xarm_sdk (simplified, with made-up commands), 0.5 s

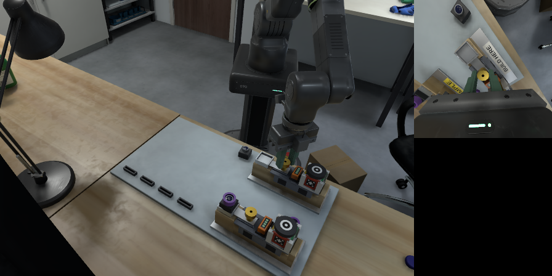R 595 91 854, 0 0 -100, -55 84 0, 26. Base. Camera 1187 1 1425, -73 -15 -66, -22 98 2
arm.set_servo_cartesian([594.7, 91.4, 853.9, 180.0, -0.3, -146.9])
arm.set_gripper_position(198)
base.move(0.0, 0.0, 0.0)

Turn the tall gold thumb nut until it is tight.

arm.set_servo_cartesian([596.0, 91.5, 850.6, 180.3, -0.1, -143.7])
arm.set_gripper_position(314)
